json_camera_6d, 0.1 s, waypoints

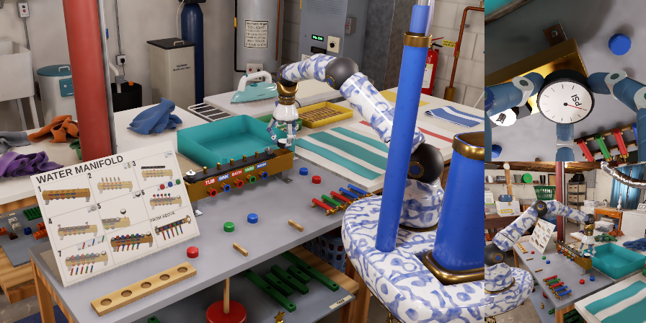R 154 -72 1877, -2 91 41, 96 13 -24, 46, tips 0 -30 147, 26 16 146, -28 16 146. Base. Camera 856, 2 -91 -41
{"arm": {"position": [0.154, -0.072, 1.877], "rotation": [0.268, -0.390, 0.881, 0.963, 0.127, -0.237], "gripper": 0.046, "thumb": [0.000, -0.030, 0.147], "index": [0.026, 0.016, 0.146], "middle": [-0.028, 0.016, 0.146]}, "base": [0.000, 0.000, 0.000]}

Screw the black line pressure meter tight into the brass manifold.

{"arm": {"position": [0.154, -0.072, 1.877], "rotation": [0.230, -0.395, 0.889, 0.973, 0.111, -0.203], "gripper": 0.031, "thumb": [0.000, -0.027, 0.146], "index": [0.022, 0.013, 0.145], "middle": [-0.023, 0.014, 0.145]}, "base": [0.000, 0.000, 0.000]}
